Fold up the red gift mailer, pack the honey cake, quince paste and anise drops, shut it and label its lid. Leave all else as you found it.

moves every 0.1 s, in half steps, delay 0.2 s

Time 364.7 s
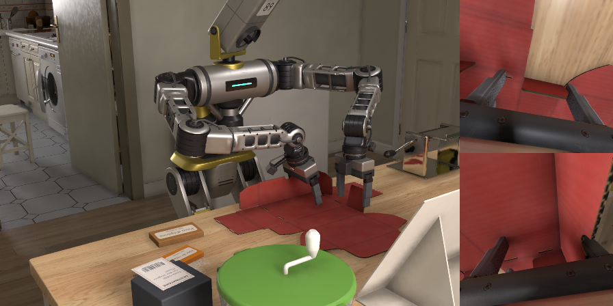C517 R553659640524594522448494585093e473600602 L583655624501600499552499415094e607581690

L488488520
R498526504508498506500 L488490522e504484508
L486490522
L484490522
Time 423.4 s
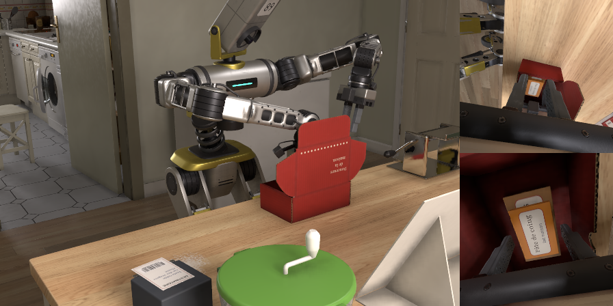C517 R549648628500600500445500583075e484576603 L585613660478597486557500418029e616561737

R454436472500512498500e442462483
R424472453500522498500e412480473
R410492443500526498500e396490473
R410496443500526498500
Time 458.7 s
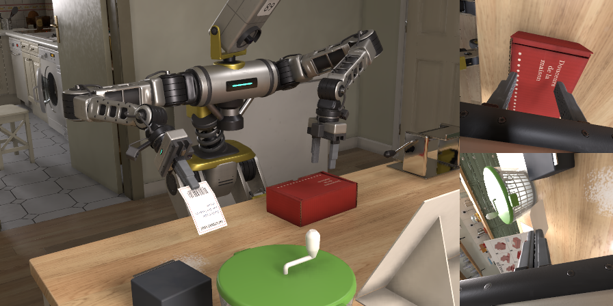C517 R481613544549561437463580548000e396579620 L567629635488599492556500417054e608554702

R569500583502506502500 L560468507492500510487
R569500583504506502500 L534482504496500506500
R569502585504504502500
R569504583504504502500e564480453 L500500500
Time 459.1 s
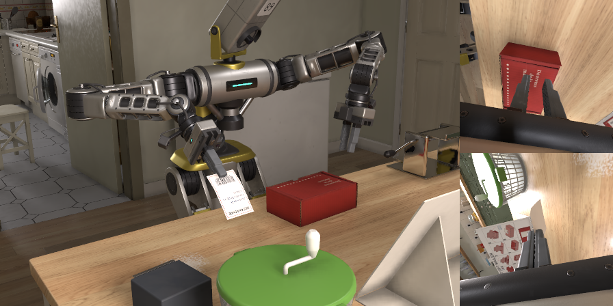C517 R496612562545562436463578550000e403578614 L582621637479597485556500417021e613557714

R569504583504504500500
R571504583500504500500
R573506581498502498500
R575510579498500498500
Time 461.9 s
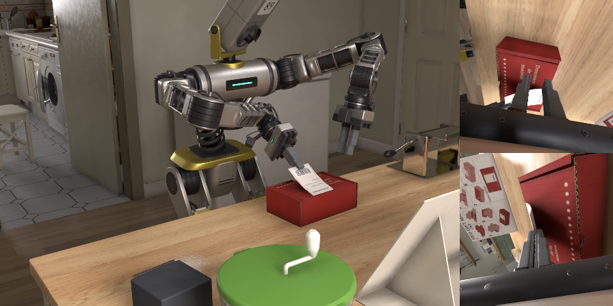C517 R545633625547558433466582547000e482584602 L575625630479597486556500417021e610557705

R492530510e508514504 L432532445498496500500e461506428
R496518506 L446532456e467510442
R498506502 L462528468
L474526480
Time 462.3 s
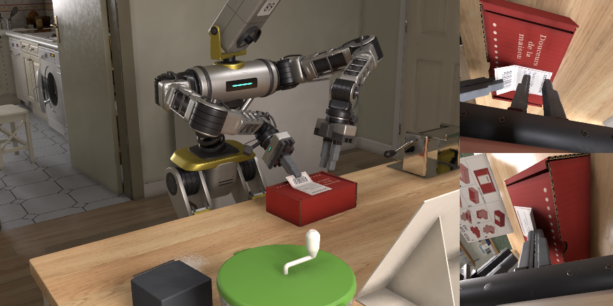C517 R544639627547557433466582546000e483587603 L561632619479597485558500419021e602559689

L482526486
R500500500 L486528488500500500500
L486528488
L486528490
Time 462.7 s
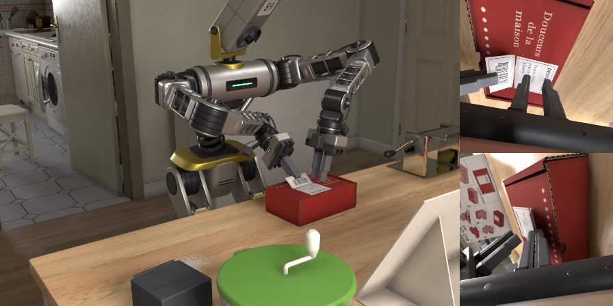C517 R544639627547558433466582546000e483587603 L556638615479597485558500419021e599562684

L488526492
L492516494
hold
hold
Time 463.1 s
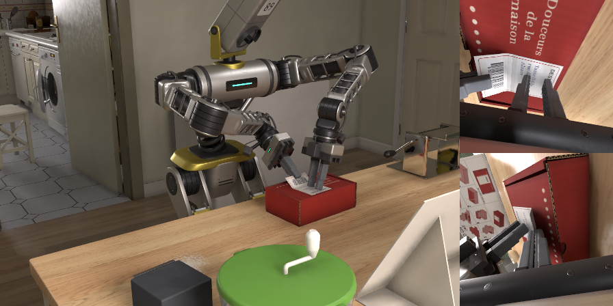C517 R544639627547558433466582546000e483587603 L554641613480597484559499419020e598564681

hold
R500496502
R498490506500500500511
R490488516
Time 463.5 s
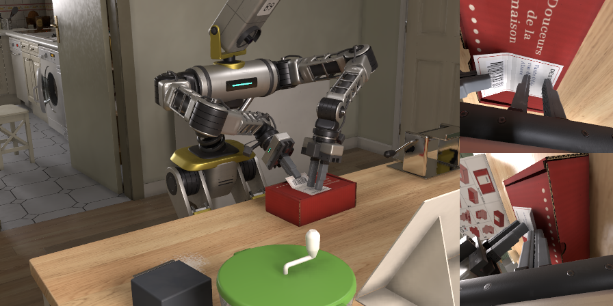C517 R544639627547558433466582546000e483587603 L554641613480597484559499419020e598564681

R478492528
R472494532
R470492526502500500500e512488504
R462490500512500508500e480460488
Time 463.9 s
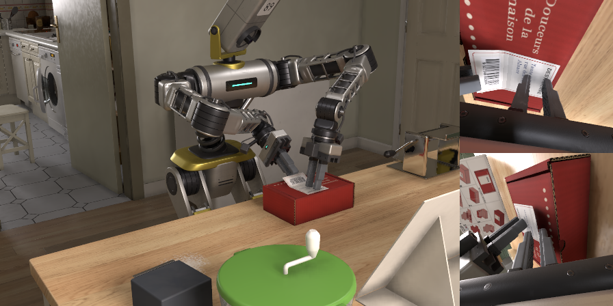C517 R540637632547557433466582546011e485588604 L553641613479597484558499419020e597564681

R450484476520500516504e432452467 Le500506498
R440480459528500520500e388456457 Le500502500
R436476449530500522503
R438472445530500524500 L502510506
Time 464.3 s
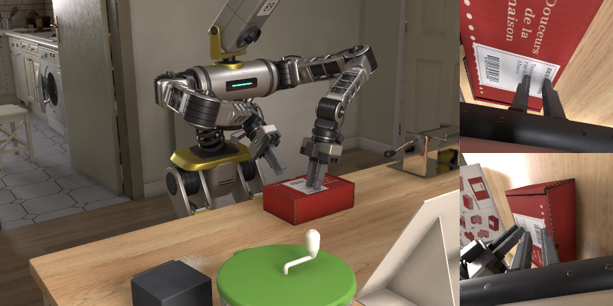C517 R529634628542570442459571557015e472580599 L553641613479596484558500419020e598564681

R439470443530500524504 L498510512502500500517
R443466440530500522500 L494510518
R443462438530500522507 L492510520504498500533
R445460438530500522500 L490510520
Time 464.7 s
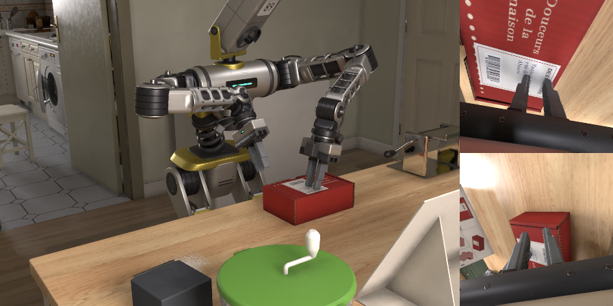C517 R516627616528587460448549570022e442572597 L552641614479596484558499419021e598564682

R447460438528500522506 L492510516502500500540
R451464442526500520500 L492510514
R460470454522500518505 L492510516504500500516e498494500
R476482474512500510500 Le498496500
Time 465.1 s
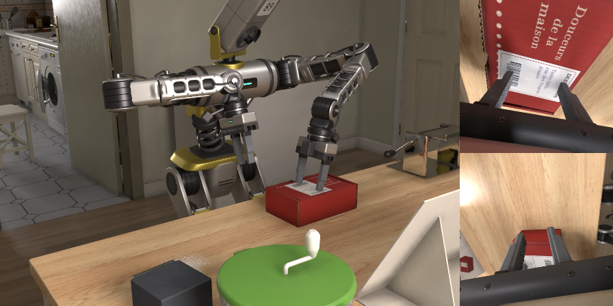C517 R505618603514597480443524578035e426570601 L550642617479596483559498419072e598562683

R492496490504500504500
L498508506
hold
hold
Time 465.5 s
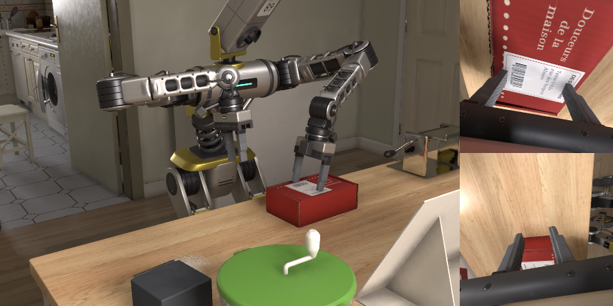C517 R501616600510599486442517580040e424570602 L549642618480597483559498419088e598561683

L498502506
L498498506
L500492504502500502500
L500488502
L502484502
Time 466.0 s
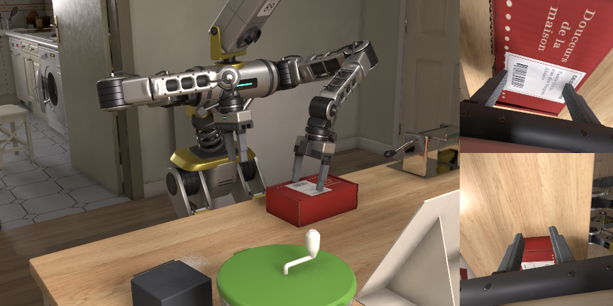C517 R501616600510599486442517580040e424570602 L549641619480597485559499419088e598561683

L506482504
L518466512
L530448524e520472540
L542444544e531468560
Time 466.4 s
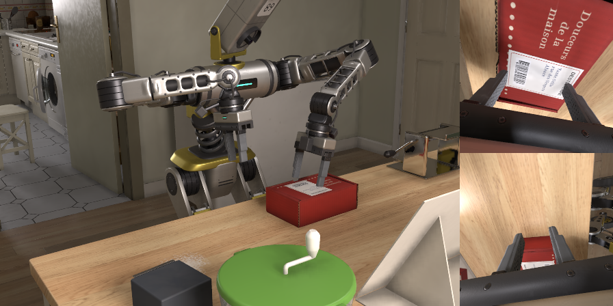C517 R501616600510599486442517580040e424570602 L550637620479597485559500419088e600559686

L551450560e539476576
L555458570e539482586
L557466574
L555472576
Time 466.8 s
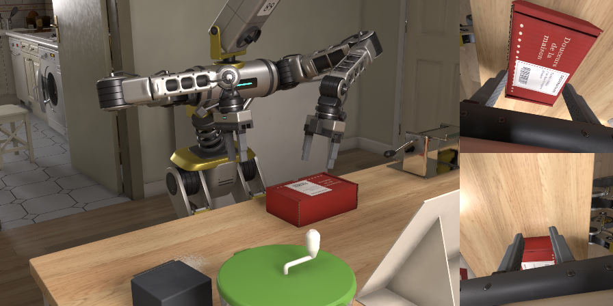C517 R501616600510599486442517580040e424569602 L560626630479597484559499419088e607553701

L555472578
L557470578e521508598
L557470578e515512598
L555472578e511520598
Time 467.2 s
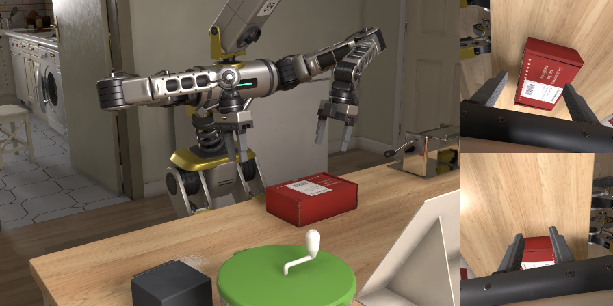C517 R501616600510599486442517580040e424570602 L572619647479596484559499419088e614555723

L555472576e505528592
L549476566e499526578
L538482552
L520490530
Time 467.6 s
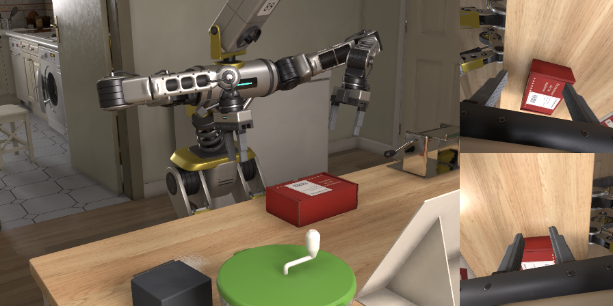C517 R501616600510599486442517580040e424570602 L584613663479596484559499419088e615560743

hold
hold
hold
L502500500
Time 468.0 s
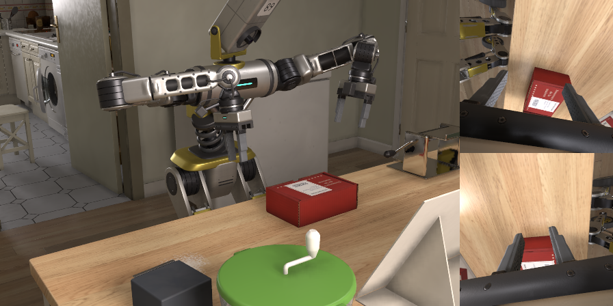C517 R501616600510599486442517580040e424569602 L587611668479597484559500419088e615562747

hold
hold
hold
hold
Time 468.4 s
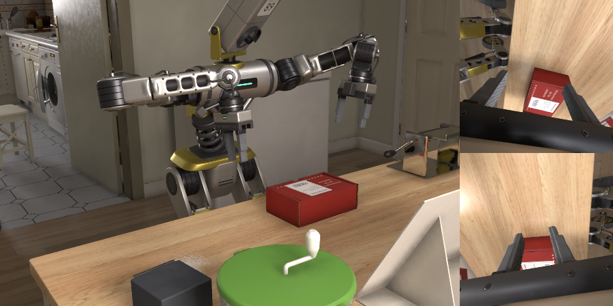C517 R501616600510599486442517580040e424569602 L588611668479597485559500419088e615562747

hold
hold
hold
hold
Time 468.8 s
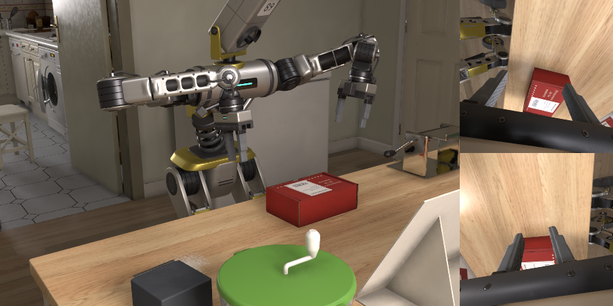C517 R501616600510599486442517580040e424569602 L588611668479597485559500419088e615562747

hold
hold
hold
hold
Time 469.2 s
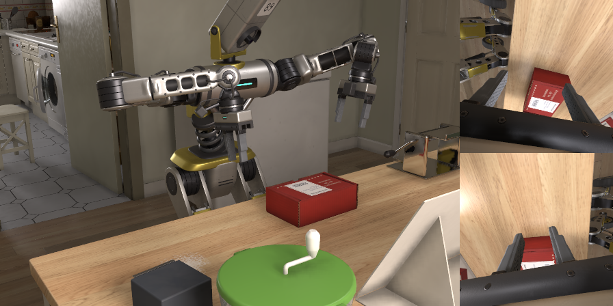C517 R501616600510599486442517580040e424569602 L588611668479597485559500419088e615562747

done
